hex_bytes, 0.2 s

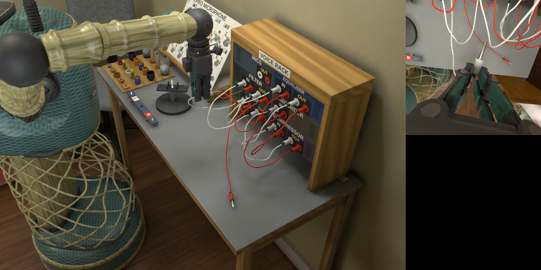R -25 717 1053, 1 100 0, 35 0 -93, 13. Camera 1827, -2 65 76, 100 3 0

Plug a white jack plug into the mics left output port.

9BF7A47D67FA80C66FFFF
